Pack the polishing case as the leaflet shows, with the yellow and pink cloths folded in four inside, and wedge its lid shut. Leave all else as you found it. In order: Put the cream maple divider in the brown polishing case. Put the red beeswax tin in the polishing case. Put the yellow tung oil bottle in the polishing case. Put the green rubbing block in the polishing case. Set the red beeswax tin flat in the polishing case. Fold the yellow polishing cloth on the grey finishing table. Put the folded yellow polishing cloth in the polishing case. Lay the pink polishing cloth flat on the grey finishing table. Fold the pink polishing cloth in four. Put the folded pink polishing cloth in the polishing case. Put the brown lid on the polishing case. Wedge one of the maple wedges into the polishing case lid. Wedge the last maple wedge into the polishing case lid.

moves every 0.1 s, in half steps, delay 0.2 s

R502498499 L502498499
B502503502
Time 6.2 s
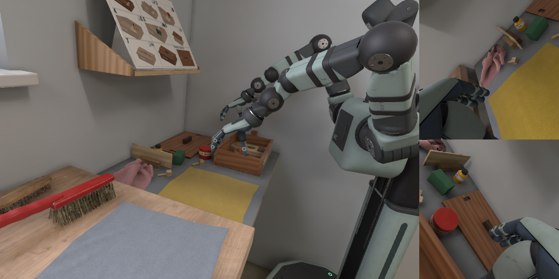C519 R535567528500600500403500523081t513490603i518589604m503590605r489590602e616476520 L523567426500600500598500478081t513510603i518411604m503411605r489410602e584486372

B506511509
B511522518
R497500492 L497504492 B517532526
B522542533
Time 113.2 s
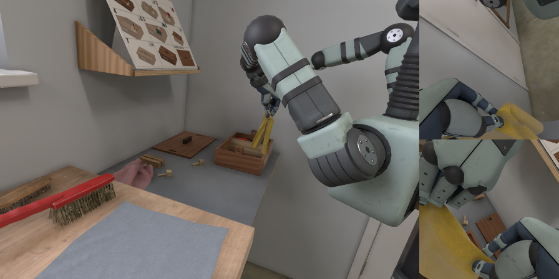C519 R566543493500600499401500516000t512529604i514542605m505538553r492536547e644471450 L560544468499600499402499481000t512464605i513451606m506462553r492464547e530486390

B517501449
B514500458
B511500468
B507500480
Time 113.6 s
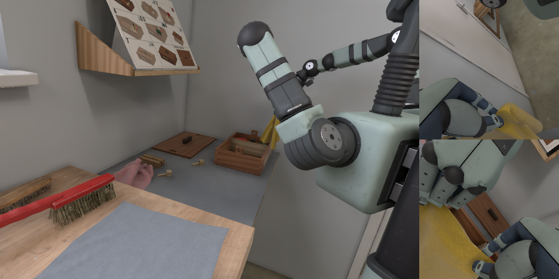C519 R582543507500600499406500533000t512529604i514542605m505538553r492536547e651471452 L572544484499600499400499498000t512464605i513451606m506462553r492464547e529486414

B503500492
hold
hold
B500500500 E507500
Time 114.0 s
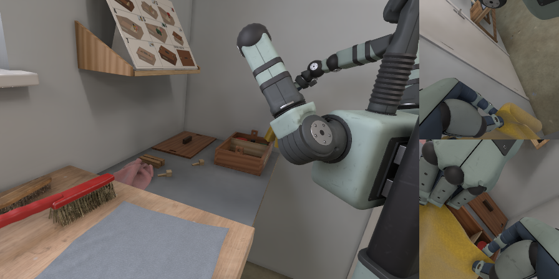C519 R587543511500600499407500538000t512529604i514542605m505538553r492536547e654471452 L576544489499600499400499503000t512464605i513451606m506462553r492464547e529486423

E528501
E560502
E594503
E622504
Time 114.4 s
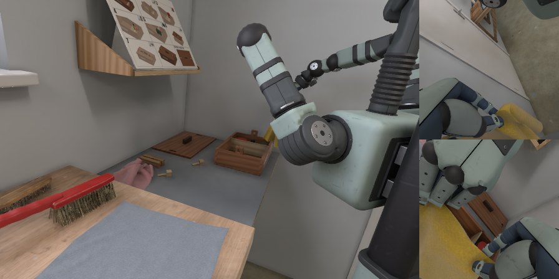C519 R587543511500600499407500538000t512529604i514542605m505538553r492536547e654471453 L576544489499600500400499503000t512464605i513451606m506462553r492464547e529486423

E639505
E643505
E634505
E611504
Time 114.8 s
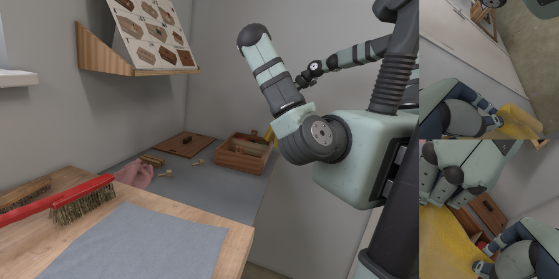C519 R587543511500600499407500538000t512529604i514542605m505538553r492536547e654471453 L576543489499600500400499503000t512464605i513451606m506462553r492464547e529486423

E578502
hold
hold
hold
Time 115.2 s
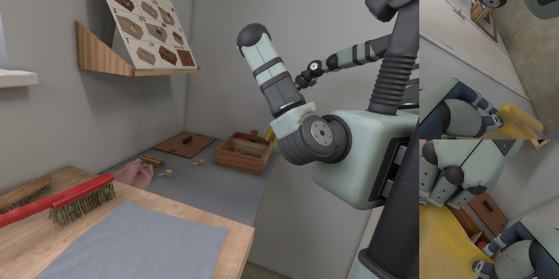C519 R587543511500600499407500538000t512529604i514542605m505538553r492536547e654471453 L576544489499600500400499503000t512464605i513451606m506462553r492464547e529486423

hold
hold
hold
hold
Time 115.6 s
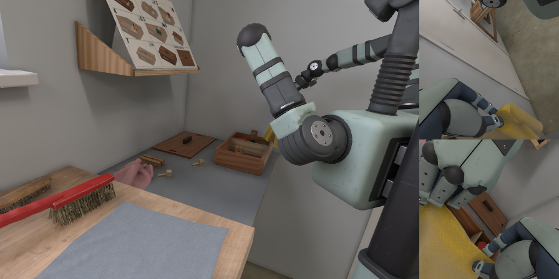C519 R587543511500600499407500538000t512529604i514542605m505538553r492536547e654471453 L576544489499600500400499503000t512464605i513451606m506462553r492464547e529486423

hold
hold
hold
hold
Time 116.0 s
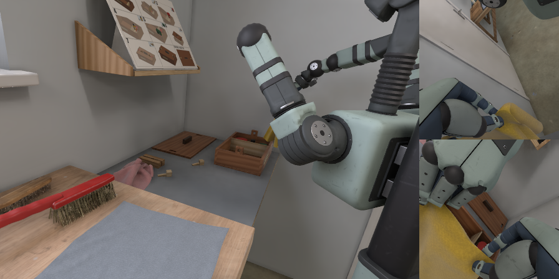C519 R587543511500600499407500538000t512529604i514542605m505538553r492536547e654471453 L576544489499600500400499503000t512464605i513451606m506462553r492464547e529486423

hold
hold
R503528497 L504530496
R504560496 L507562493500502500500
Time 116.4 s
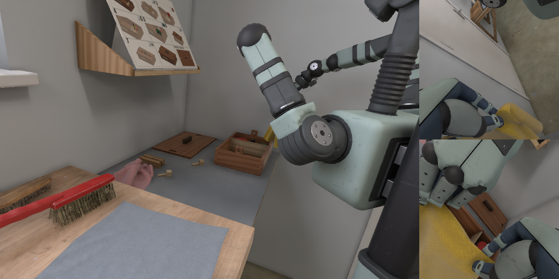C519 R587543511500600499407500538000t512529604i514542605m505538553r492536547e654471453 L576544489499600500400499503000t512464605i513451606m506462553r492464547e529486423

R504580496500502500500 L508582491
R499582499 L504584496501502499500
R479572505 L485574502
R455558514 L460556512
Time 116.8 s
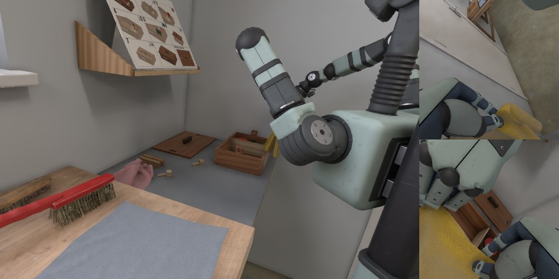C519 R587558511500600499408500538000t512529604i514542605m505538553r492536547e651474458 L577559488499600500400499505000t512464605i513451606m506462553r492464547e529489427

R436542524503500500500 L438540522
R428528527 L428528527
R426526525 L427526528
R432530525 L431530527500500500500
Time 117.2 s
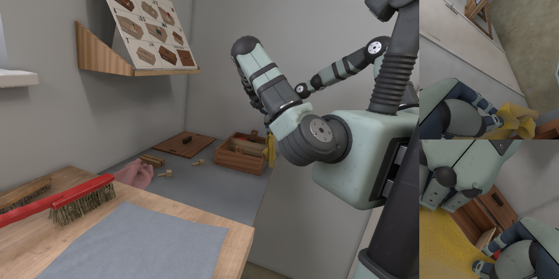C519 R577567515500600500408500539000t512529604i514542605m505538553r492536547e643479464 L568568492500600500400500505000t512464605i513451606m506462553r492464547e527493429

R439538523 L439538523
R443544522 L443542522
R447548520 L447546520
R451550518 L451550518
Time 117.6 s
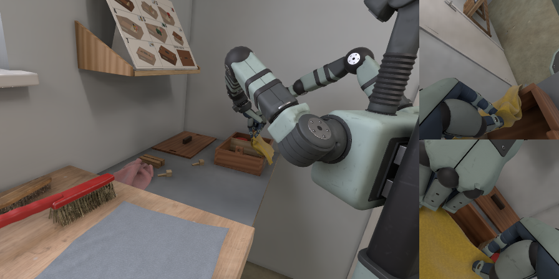C519 R561576522500600500408500539000t512529604i514542605m505538553r492536547e629492472 L552577498500600500400500505000t512464605i513451606m506462553r492464547e523502434

R458550514 L458552517
R465552512 L465552515
R474554509 L474552511
R479554508 L479554508
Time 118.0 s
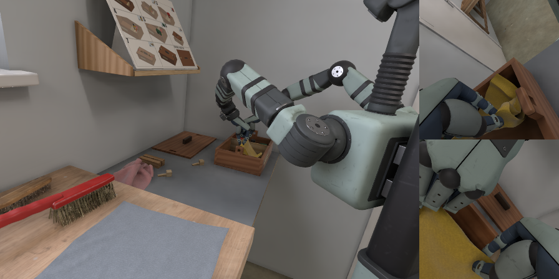C519 R551587525500600500408500539000t512529604i514542605m505538553r492536547e621503477 L542588502500600500400500505000t513464605i513451606m506462553r492464547e522512439

R482552505 L483554507
R485552505 L485552505
R485550505 L485550505
R486544504 L485544505
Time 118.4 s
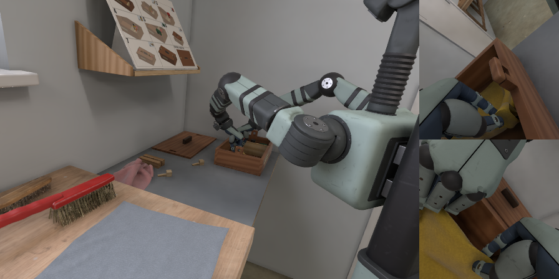C519 R547599527500600500408500539000t512529604i514542605m505538553r492536547e617514479 L537600504500600500400500505000t513464605i513451606m506462553r492464547e521521443

R493528502 L492526503
L499508499
hold
hold
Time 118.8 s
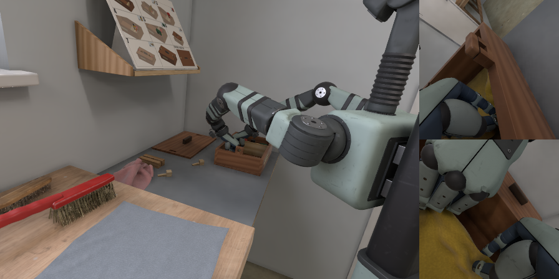C519 R545605528500600500408500539000t512529604i514542605m505538553r492536547e615521481 L535606505500600500400500505000t513464605i513451606m506462553r492464547e522527444

hold
hold
R503498500 L506500500
R506498500
R506498500
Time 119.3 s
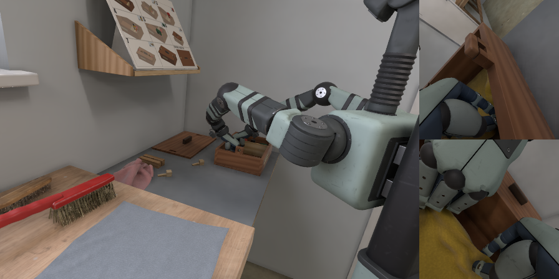C519 R545605528500600500408500539000t512529604i514542605m505538553r492536547e615521481 L535606505500600500400500505000t513464605i513451606m506462553r492464547e522527444

L504500498
hold
hold
hold
Rt502509497i502491496m500499501r500499501 Lt501489495i502512495m500500501
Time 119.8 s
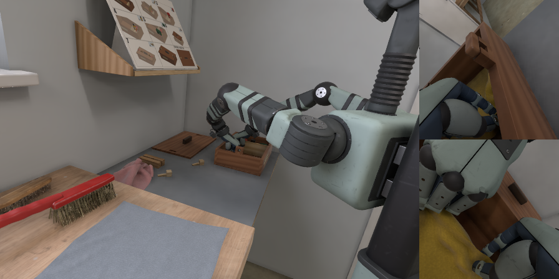C519 R545605529500600500408500539000t512529604i514542605m505538553r492536547e615521481 L536606505500600500400500505000t513464605i513451606m506462553r492464547e522527444

Rt501500500i500503500m500499504r500499504 Lt500502499i500501499m500500503r500501504
Rt500491501i498516501m500499506r500499506 Lt500515500i499490500m499501507r500502506
Rt500488501i497520501m500498507r500500506 Lt500518500i499487500m499501508r500501505
Rt500488501i498518500m500500506r500499505 Lt500519500i499486500r500500505
Rt500494500i499509499 Lt500510500i500493500m500501503r500500503
Ri500503500m500500502r500499502 Lt500503500m500500502
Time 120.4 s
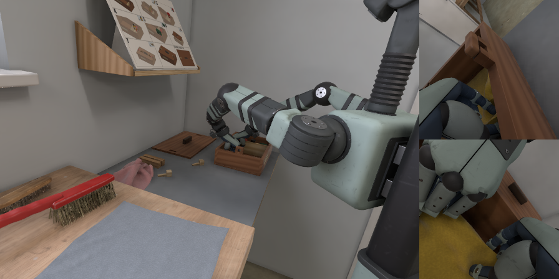C519 R545605529500600500408500539016t512519605i513559606m506536560r492535553e615521481 L536607505500600500400500505015t512480605i513441605m505464561r492466553e522527444

Rm500500501 Lr500501501
hold
Ri500499500
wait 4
R503476500 L503472497
R503442500 L503434497
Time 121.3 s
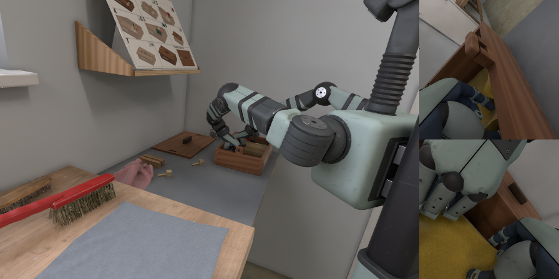C519 R545605529500600500408500539020t512517604i513562605m506536562r492534555e615521481 L535606505500600500400500505020t513483605i513438605m505464563r492466555e522527444

R515408498 L501400496
R531392495500502500500 L502380494500498500500
R561396495500504500500 L500384492500482500500
R589418493500506500500 L495408485500458500500
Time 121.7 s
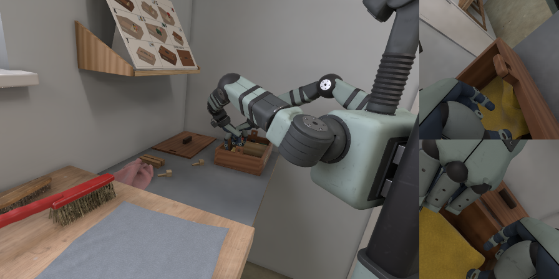C519 R548588529500600500408500540020t512517604i513562605m506536562r492534555e619508478 L535588505500600500400500504020t513483605i513438605m505464563r492466555e521516440

R609434495500508500500 L490434478500442500500
R614442495497508500500 L489450477500436500500e463452427
R617444495497508500500 L489458477500434500500
R616444493499510499500 L490460478500434500500
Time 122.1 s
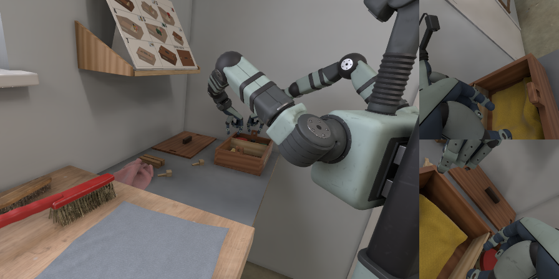C519 R569573527500600500410499544020t512517604i513562605m506536562r492534555e634490473 L533572501500600500406500467020t513483605i513438605m505464563r492466555e515502427

R616444493500510500500 L490460478500434500500
R616444493500508500500 L489460477500434500500
R607450494499508499500 L489460477501434501500
R589458493499506499500 L490460478501434501500
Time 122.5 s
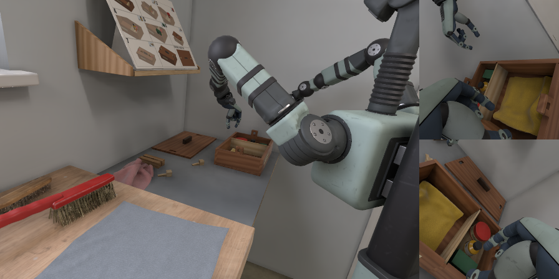C519 R593561526499600500414499550020t512517604i513562605m506536562r492534555e651478465 L531564497500600500433500426020t513483605i513438605m505464563r492466555e511494412

R559472497500504500500 L489464479500438500500
R528486498 L489468482500446500500
L492478488500462500500
hold
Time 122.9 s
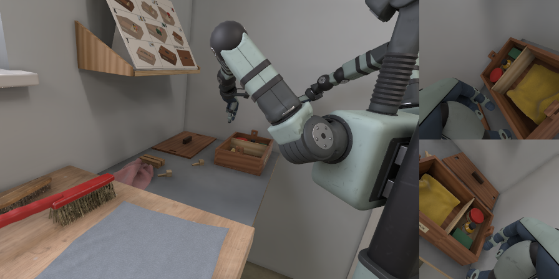C519 R606555525499600500415499553020t512517604i513562605m506536562r492534555e660474460 L528557493500600500472500404020t513483605i513438605m505464563r492466555e512488402

R499500499
hold
L503498497
hold
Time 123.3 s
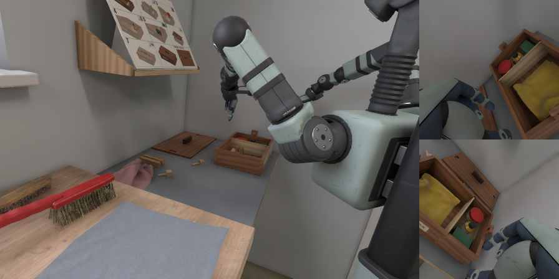C519 R606555525500600500415500553020t512517604i513562605m506536562r492534555e660474460 L527556492500600500479500402020t513483605i513438605m505464563r492466555e513487401

hold
R501498496 L501498496
hold
hold
R501498499
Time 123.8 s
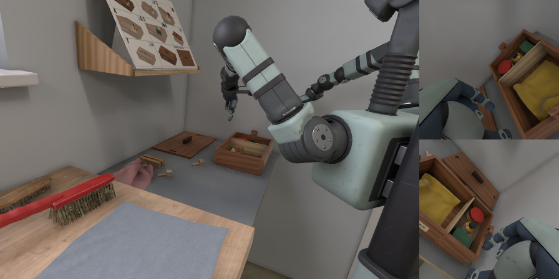C519 R606555525500600500415500553020t512517604i513562605m506536562r492534555e660474459 L528555492500600500479500402020t513483605i513438605m505464563r492466555e513487400

hold
hold
B500500504
B500499510
L501498499 B501499517
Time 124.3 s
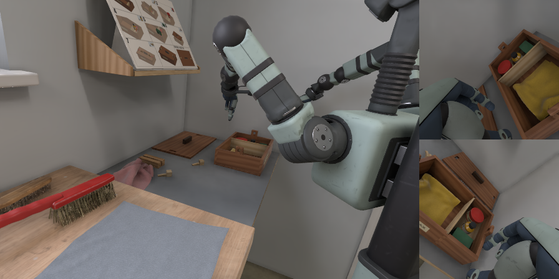C519 R606555525499600500415500553020t512517604i513562605m506536562r492534555e659474460 L527555492500600500479500402020t513483605i513438605m505464563r492466555e513487400

B501499524
B501499531
B501498538
B502497544
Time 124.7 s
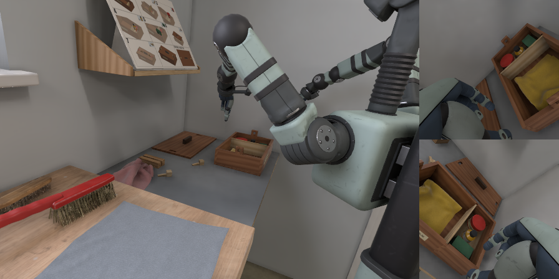C519 R598555524499600500412500548020t512517604i513562605m506536562r492534555e656474462 L522555487499600500484500401020t513483605i513438605m505464563r492466555e513487396

B502497550
B502497555
B502497561
B503497566
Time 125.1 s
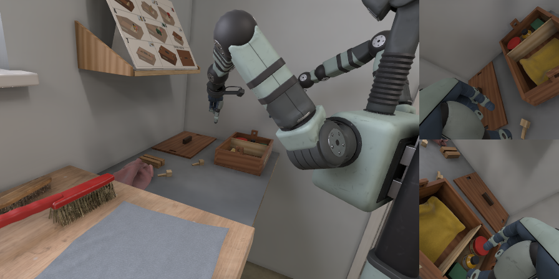C519 R578555521499600500406500533020t512517604i513562605m506536562r492534555e644474468 L509555472499600500500500400020t513483605i513438605m505464563r492466555e514487379

B503497570
B503496574
B503496577
B503496580
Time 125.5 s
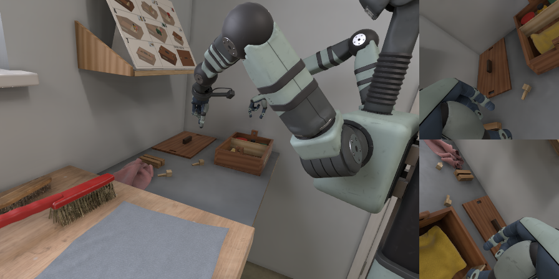C519 R552555512500600500401500514020t512517604i513562605m506536562r492534555e628474474 L494555450500600500521500402020t513483605i513438605m505464563r492466555e518487360

L504498499 B503496582
B503496585
B503496585
B503495586
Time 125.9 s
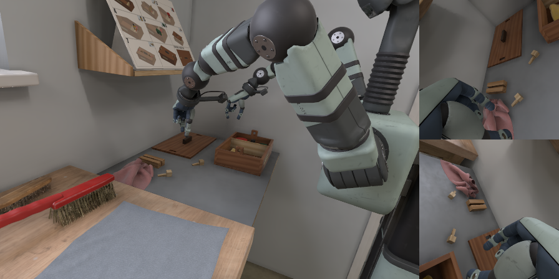C519 R525555494500600500401500489020t512517604i513562605m506536562r492534555e608474476 L484555420500600500544500410020t513483605i513438605m505464563r492466555e529487338

B504495587
B504496587
B503496584
B503496582
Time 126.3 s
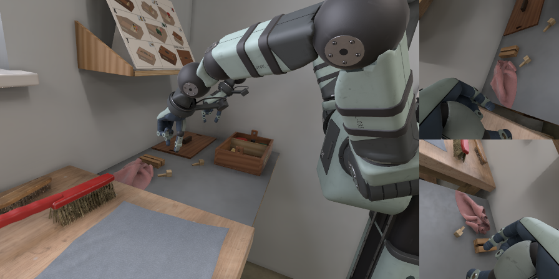C519 R505555473500600500406500467020t512517604i513562605m506536562r492534555e592474474 L481555391500600500563500422020t513483605i513438605m505464563r492466555e541487324

B503496581
B503496577
B503496574
B503496571
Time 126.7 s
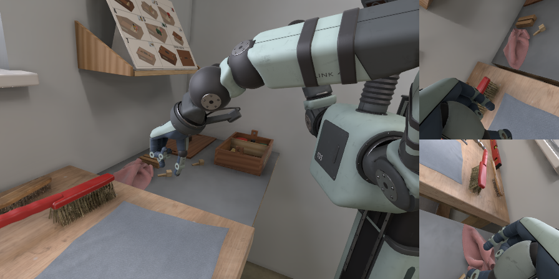C519 R489555445500600500416500445020t512517604i513562605m506536562r492534555e573474467 L486555360500600500580500440020t513483605i513438605m505464563r492466555e560487309

B502497567
B502497561
B502497556
B502497551
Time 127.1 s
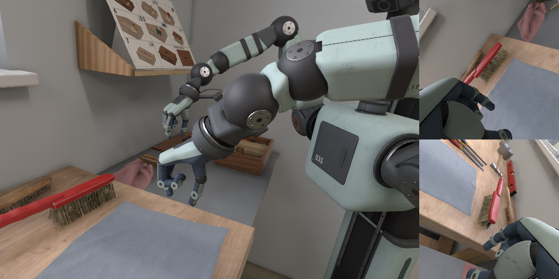C519 R480555416500600500431500428020t512517604i513562605m506536562r492534555e555474455 L496555332500600500591500459020t513483605i513438605m505464563r492466555e583487299

B502498545
B502498538
B501498533
B501499526
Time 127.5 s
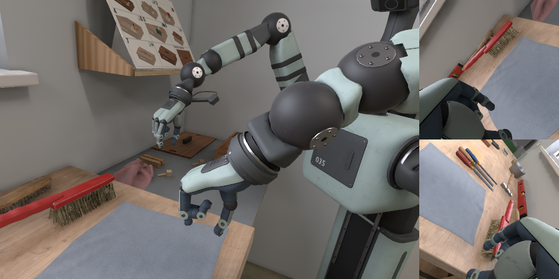C519 R478555400500600500440500420020t512517604i513562605m506536562r492534555e549474449 L505555319500600500596500471020t513483605i513438605m505464563r492466555e593487297

B500499519
B500499511
B500500505
hold
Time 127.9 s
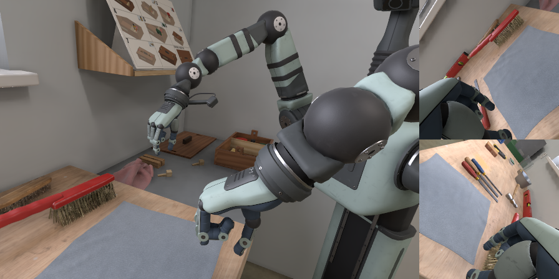C519 R478555390500600500446500416020t512517604i513562605m506536562r492534555e544474443 L510555312500600500597500478020t513483605i513438605m505464563r492466555e601487296

hold
hold
hold
E498500
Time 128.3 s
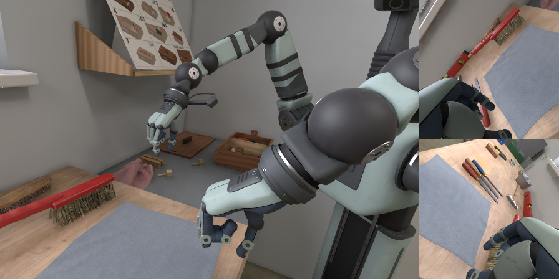C519 R478555389500600500447500415020t512517604i513562605m506536562r492534555e544474443 L511555311500600500598500478020t513483605i513438605m505464563r492466555e602487296

E484500
E459500
E426500
E394499
E369499
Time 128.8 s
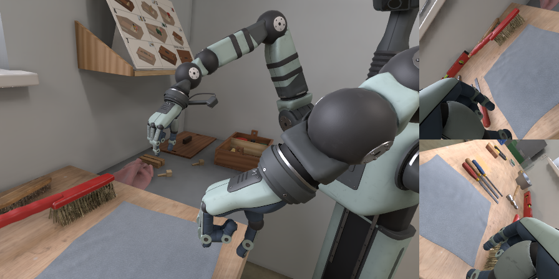C519 R478555390500600500447500416020t512517604i513562605m506536562r492534555e544474443 L511555311500600500598500478020t513483605i513438605m505464563r492466555e602487296

E353498
E349498
E355498
E373499
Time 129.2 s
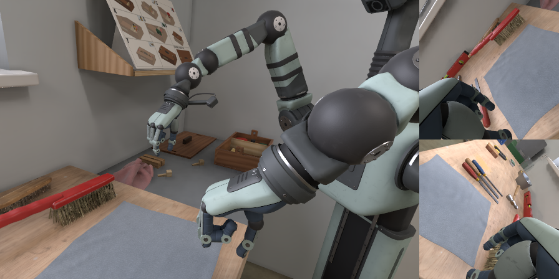C519 R478555390500600500447500416020t512517604i513562605m506536562r492534555e544474443 L511555311500600500598500478020t513483605i513438605m505464563r492466555e602487296

E401499
E437499
hold
hold
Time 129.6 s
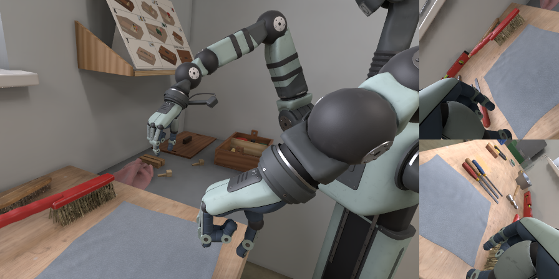C519 R478555390500600499447500416020t512517604i513562605m506536562r492534555e544474443 L511555311500600500598500478020t513483605i513438605m505464563r492466555e602487296

hold
hold
hold
hold
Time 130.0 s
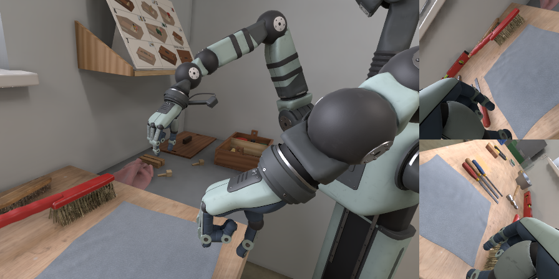C519 R478555390500600500447500416020t512517604i513562605m506536562r492534555e544474443 L511555311500600500598500478020t513483605i513438605m505464563r492466555e602487296

R525530507500488500500t500499500i500501500
R549564513500474500500t500496500i500504500
R566588518500464500500t500494500i500506500
R568598521500460500500
R544592532500460500500
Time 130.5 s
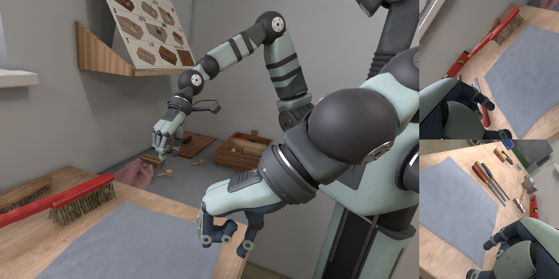C519 R483562391500600500454500411021t512516604i513563605m506536563r492534555e543475444 L511555311500600500598500478020t513483605i513438605m505464563r492466555e602487296

R507576544500462500500
R458548559500470500500
R417522568500480500500
R398514572500484500500
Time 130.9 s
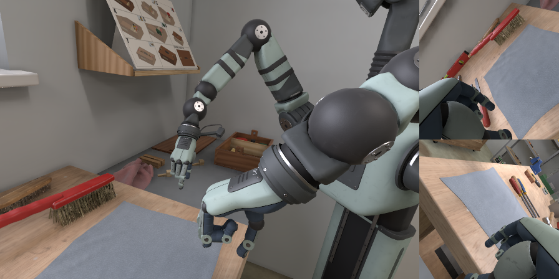C519 R491581397500600500482500402028t512511604i513568605m505536563r492534555e533482447 L511555311500600500598500478020t513483605i513438605m505464563r492466555e602487296

R397522570500486500500
R402536566500486500500
R406548561500486500500
R409556559500488500500
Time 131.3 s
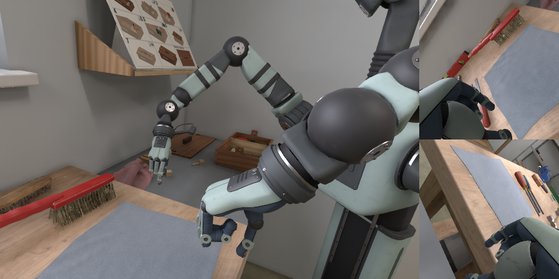C519 R469587413500600499496499400028t512511604i513568605m505536563r492534555e518500455 L511555311500600499598500478020t513483605i513438605m505464563r492466555e602487296

R415558556501488502500
R428550548501490502500e470632515
R444538539501494502500
R470520524
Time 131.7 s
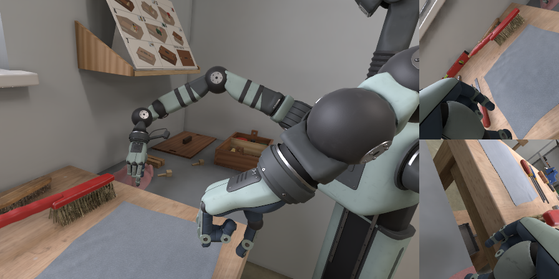C519 R449599425501600500506500400028t512511604i513568605m505537563r492534555e508527460 L510555311500600499598500478020t513483605i513438605m505464563r492466555e602487296

R492506509
hold
hold
hold
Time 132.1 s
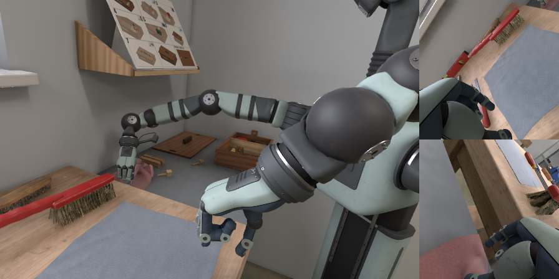C519 R443603430501600500508500400028t512511604i513568605m505537563r492534555e507536460 L510555311500600499598500478020t513483605i513438605m505464563r492466555e602486296

hold
R503498498
R504496495
hold
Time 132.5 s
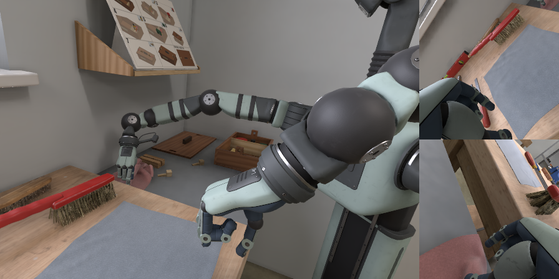C519 R443603430500600500507500400028t512511604i513568605m505537563r492534555e507536460 L510555311500600499598500478020t513483605i513438605m505464563r492466555e602487296

hold
hold
R508516493500498500500
R511532487
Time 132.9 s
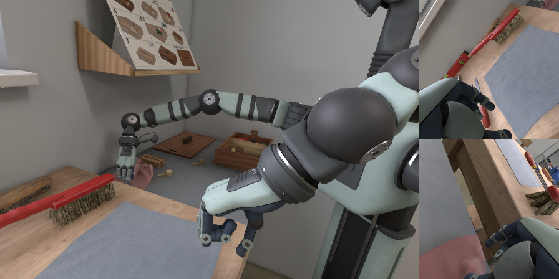C519 R443603429500600500507500400028t512511604i513568605m505537563r492534555e507536460 L511555311500600499598500478020t513483605i513438605m505464563r492466555e602487296

R510532490
R507522496
R504516500501500502500
R504514500
